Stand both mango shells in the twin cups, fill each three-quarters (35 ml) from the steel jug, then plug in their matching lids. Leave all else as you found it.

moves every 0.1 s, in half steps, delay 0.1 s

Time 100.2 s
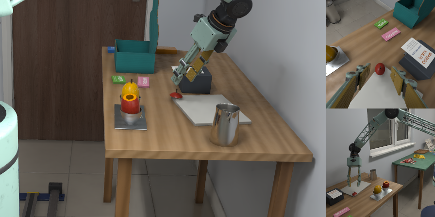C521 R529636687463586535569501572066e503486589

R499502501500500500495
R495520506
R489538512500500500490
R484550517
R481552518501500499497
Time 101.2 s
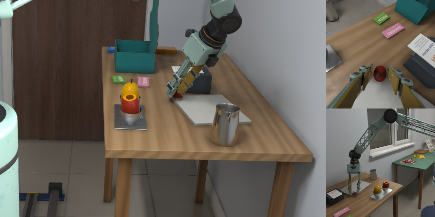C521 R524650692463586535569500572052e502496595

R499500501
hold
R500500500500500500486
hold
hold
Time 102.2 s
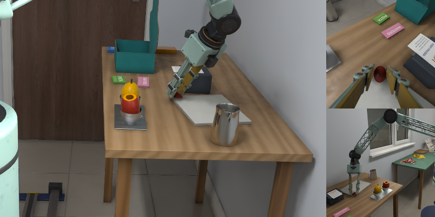C521 R524651692463586535569500572039e502496595

R500476500
R496448493503504500500
R481424465507516507500
R463422437512526514500
R451430415512534517500
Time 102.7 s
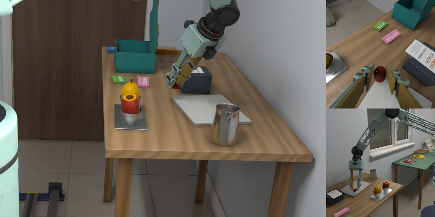C521 R521640688464584542575499566039e501486591

R443442405509538517500
R442454401505538513500
R442460401499536510500
R438464400496534507500
R436470399490530505500
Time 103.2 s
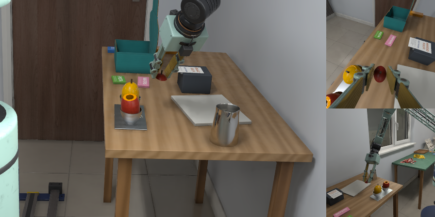C521 R507625662476577559594502535039e494457573

R436476399486528500500
R435484400483526498500
R438496406482522499500
R451512426482514502500
R467524453486506503500
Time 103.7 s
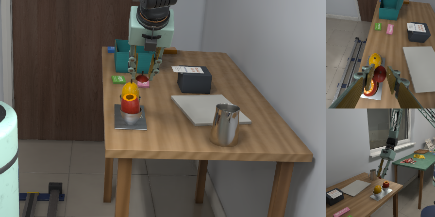C521 R492620635493582556600502509039e480438564

R482526478489502503500
R491520492
hold
R500504500497498503500
hold
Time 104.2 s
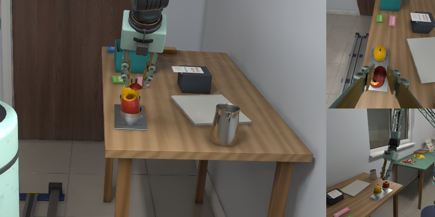C521 R489625631493585552600504507039e478438565

hold
R489500495505498494500
R480498486512496490500
R478496482514496485500
R483500484511496483500
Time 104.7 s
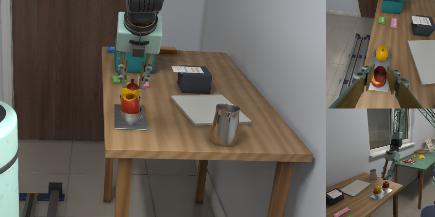C521 R486625629495583555600500509039e478438565

R486504489507496484500
R494506495502498489500
R499504499
hold
R500500500
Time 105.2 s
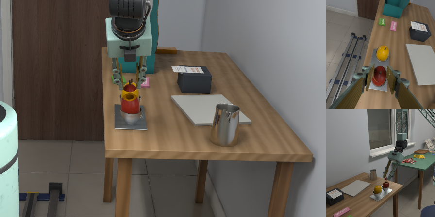C521 R484625627502581559599489511039e476439568

hold
R500502500
R501510501500502503500
R500520503500504503500
R502522504
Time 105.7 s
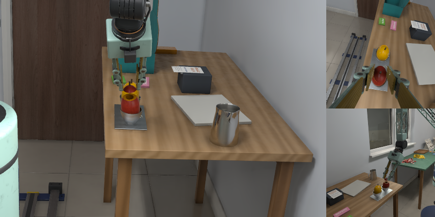C521 R484627627502581559599490510039e477440569

R500518503
R501514501
R500510500
R500508500
R500508500
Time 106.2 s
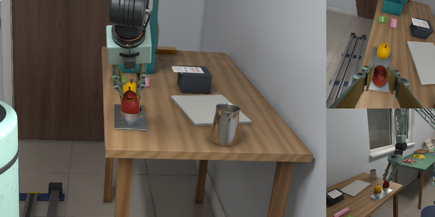C521 R484631628502581559599490510039e479444572

hold
R500502500
hold
hold
R500500500500500500512
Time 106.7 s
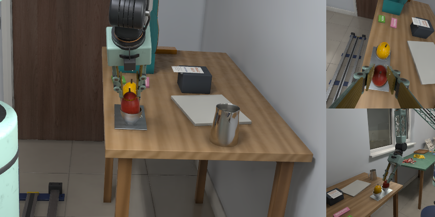C521 R484632628502581559599490510039e479445573

hold
hold
hold
hold
hold
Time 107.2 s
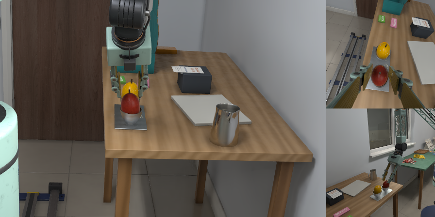C521 R484632628502581559599490510051e479445573

R500490500
R499480499
R497480497
hold
R501498501
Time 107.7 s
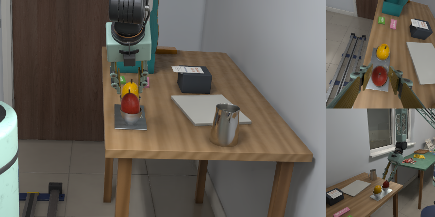C521 R484628627502581559599490509051e478443571

hold
R500500500500500500473
hold
hold
hold
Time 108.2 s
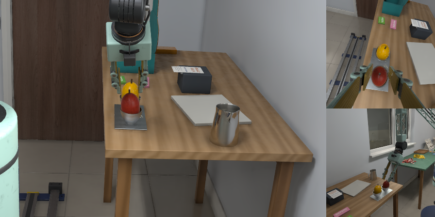C521 R484628628502581559599490509046e477442571

hold
hold
R500502500
R500506500
R501508501
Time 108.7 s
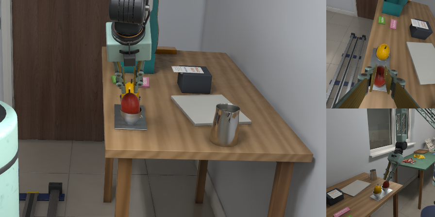C521 R484629627502581559599490509024e477442571

R501508501
hold
R500502500
R500502500
hold
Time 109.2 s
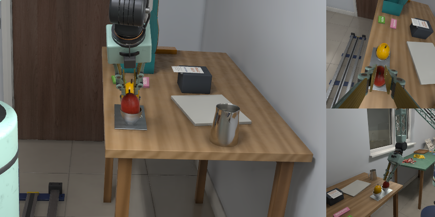C521 R484630628502581559599490509024e478444572

hold
hold
hold
hold
R498484496500500500507
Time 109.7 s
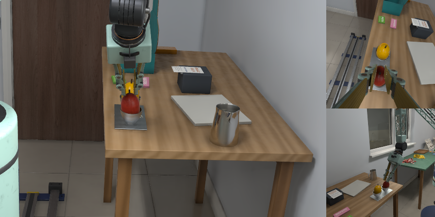C521 R484630628502581559599490509024e478444572

R497464492500500500529
R497450489501500499500
R498450493504500496540
R499450499507500496535
R500446503507500496540
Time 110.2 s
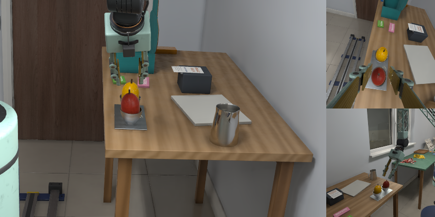C521 R484620626504579561599488509062e474436565

R503446506507500496528
R503448508507500496527
R503454508507498496500
R502460507507498496500
R502470504
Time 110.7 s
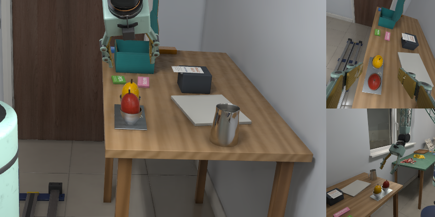C521 R484606627507576565598484509110e468427557

R500482503504500498500
R501492501
hold
hold
hold
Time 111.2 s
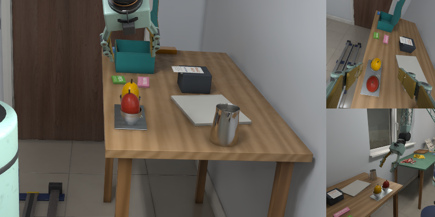C521 R484603628508574567598482509110e466424554

hold
hold
hold
hold
hold
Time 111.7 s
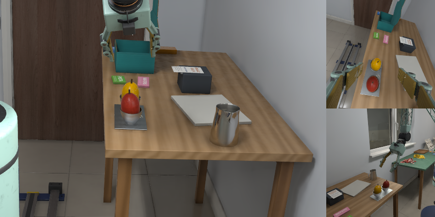C521 R484603628507574567598482508110e466424554

hold
hold
hold
hold
hold
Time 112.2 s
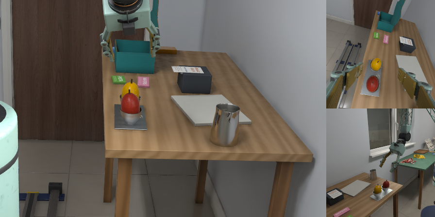C521 R484603628507574567598482508110e466424554

hold
hold
hold
hold
hold
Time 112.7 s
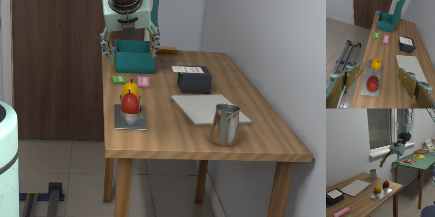C521 R484603628507574567598482508110e466424554

done
